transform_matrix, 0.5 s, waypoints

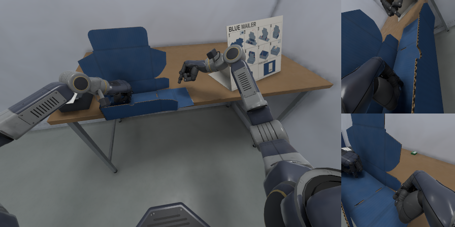R 622 -133 884, -10 58 -81, 87 44 21, 0, tips 21 44 80, 17 48 125, 6 44 74, -10 40 66, -22 38 60. L 601 118 816, 23 -7 -97, -55 82 -19, 0, tips 21 -44 81, 17 -47 124, 6 -44 74, -10 -40 66, -22 -38 60. Base. Head -8 48. Camera 109 -13 1239, 67 -10 -74, -14 -99 0
right matrix: -0.482 0.871 -0.099 0.622 0.685 0.445 0.577 -0.133 0.546 0.211 -0.811 0.884; gripper: 0.000; thumb: 0.021 0.044 0.080; index: 0.017 0.048 0.125; middle: 0.006 0.044 0.074; ring: -0.010 0.040 0.066; little: -0.022 0.038 0.060
left matrix: -0.806 -0.547 0.227 0.601 -0.574 0.815 -0.074 0.118 -0.144 -0.190 -0.971 0.816; gripper: 0.000; thumb: 0.021 -0.044 0.081; index: 0.017 -0.047 0.124; middle: 0.006 -0.044 0.074; ring: -0.010 -0.040 0.066; little: -0.022 -0.038 0.060
base: 0.000 0.000 0.000
head: -0.144 0.832

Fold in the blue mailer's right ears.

right matrix: -0.453 0.874 -0.176 0.709 0.645 0.457 0.612 -0.114 0.616 0.163 -0.771 0.842; thumb: 0.021 0.044 0.081; middle: 0.006 0.043 0.074
left matrix: -0.810 -0.548 0.209 0.599 -0.570 0.819 -0.063 0.119 -0.136 -0.170 -0.976 0.802; index: 0.016 -0.050 0.125
head: -0.142 0.832
